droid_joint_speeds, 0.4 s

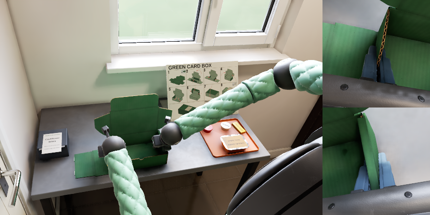R joints 63 26 -109 92 27 -68 107, 753 -57 29, 51 -14 -85, -26 -97 0, 10. L joints 9 3 -8 90 10 -60 -9, 813 165 31, 59 -17 -79, -27 -96 0, 2. Torso joints 927. Base. Camera 60 447 926, 64 -45 -62, -51 -85 9

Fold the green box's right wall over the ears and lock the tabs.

[-0.02, -0.04, -0.03, -0.08, 0.01, 0.04, 0.02, 0.92, 0.01, 0.00, 0.00, -0.01, 0.00, 0.00, 0.00, 1.00, -0.003, 0.000, 0.000, 0.000]
